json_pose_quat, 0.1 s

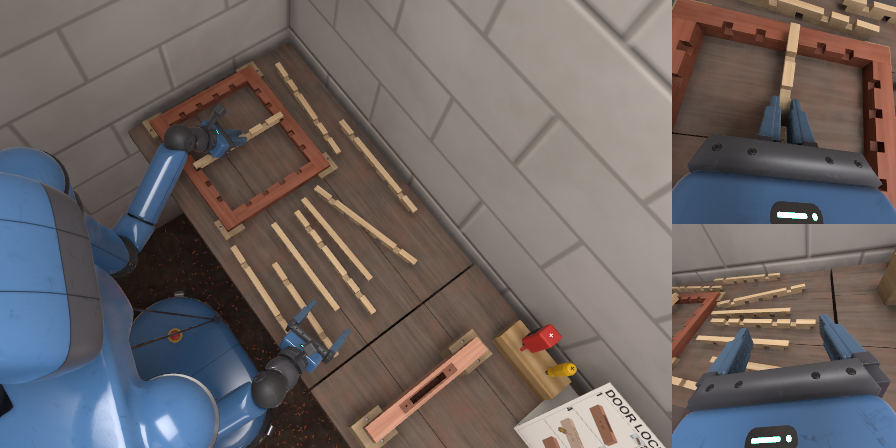R 425 -179 144, 90 23 -36, 25 -97 0, 94. L 541 386 55, 71 0 -70, 0 -100 0, 15. Base. Camera 203 -317 1482, 27 23 -94, 80 -59 9
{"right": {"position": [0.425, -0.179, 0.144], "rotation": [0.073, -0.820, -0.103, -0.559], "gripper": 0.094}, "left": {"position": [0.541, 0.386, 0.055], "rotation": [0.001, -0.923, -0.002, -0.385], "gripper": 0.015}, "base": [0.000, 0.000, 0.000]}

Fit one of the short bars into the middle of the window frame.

{"left": {"position": [0.541, 0.385, 0.049], "gripper": 0.000}}
